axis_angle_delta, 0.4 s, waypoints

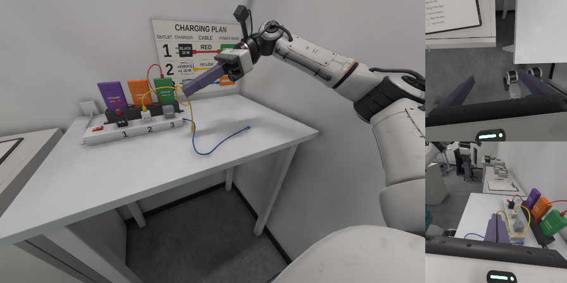R 518 -200 150, 22 87 -45, 97 -24 0, 2. L 400 281 94, 0 0 -100, 0 -100 0, 128. Base. Head -32 34. Camera 145 -47 250, 70 -44 -56, -53 -85 0

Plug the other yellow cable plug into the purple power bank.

right position: 0.7 0.8 -0.3; rotation: -0.38 0.17 -0.91 24.7; gripper: 0.0
left position: 0.0 0.0 0.0
base: 0.0 0.0 0.0
